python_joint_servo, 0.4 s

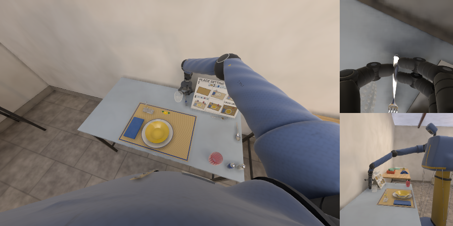R joints 81 2 -130 38 -54 23 -140, 992 -93 33, 1 0 -100, 11 -99 0, 4, tips 0 -15 159, 15 11 160, -15 11 160. Torso joints 869. Base. Head 4 55. Camera 132 2 913, 56 4 -83, 7 -100 0
arm.servo_j([1.406, 0.044, -2.273, 0.667, -0.946, 0.407, -2.435])
arm.gripper.move(0.004)
arm.move_thumb(0.000, -0.015, 0.159)
arm.move_index(0.015, 0.011, 0.160)
arm.move_middle(-0.015, 0.011, 0.160)
torso.move(0.869)
base.move(0.000, 0.000, 0.000)
head.move(0.075, 0.964)

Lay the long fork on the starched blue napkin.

arm.servo_j([1.471, 0.088, -2.222, 0.769, -0.999, 0.374, -2.348])
arm.gripper.move(0.000)
arm.move_thumb(0.000, -0.011, 0.157)
arm.move_index(0.015, 0.008, 0.159)
arm.move_middle(-0.015, 0.009, 0.159)
head.move(0.073, 0.964)
